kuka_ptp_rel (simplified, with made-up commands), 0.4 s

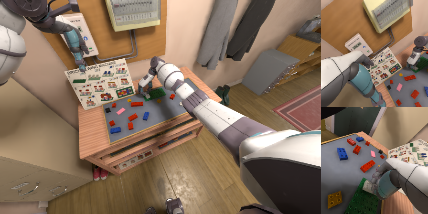R joints 67 14 -28 45 67 -88 -86, 831 -142 829, 0 0 -100, -9 100 0, 6, tips 20 49 150, 32 72 152, 9 77 153. L joints 87 39 -49 115 52 -105 55, 688 129 1249, 0 0 -100, -100 0 0, 119, tips 22 14 152, 30 -130 154, 6 -130 154. Torso joints 528. Camera 149 -25 1497, 59 -21 -78, -33 -94 0

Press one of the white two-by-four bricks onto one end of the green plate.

R: PTP_REL {A1 -0.14, A2 0.04, A3 2.04, A4 -2.00, A5 1.80, A6 0.66, A7 -0.05}
R: GRIP(0.0)
R: SET_thumb({thumb_x -0.4, thumb_y 1.1, thumb_z -0.1})
